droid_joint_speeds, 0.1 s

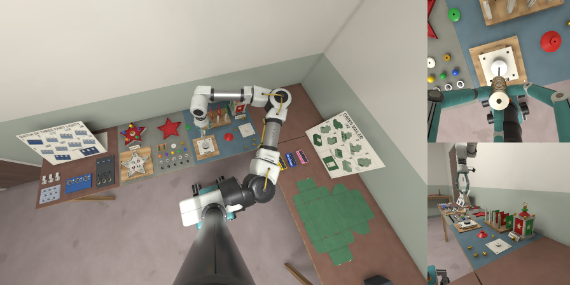R joints 104 37 -99 108 -80 86 26, 437 -65 294, 0 0 -100, -72 -70 0, 22, tips 0 -16 199, 16 9 199, -15 9 199. Torso joints 423. Base. Camera 38 -22 1142, 35 -10 -93, -28 -96 0

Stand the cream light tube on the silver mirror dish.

[-0.03, 0.00, -0.02, 0.03, -0.04, -0.03, 0.03, 0.96, 0.000, 0.000, 0.000, 0.000, 0.000, 0.000, 0.000, 0.000, 0.000, 0.000, 0.000, 0.000, 0.00]
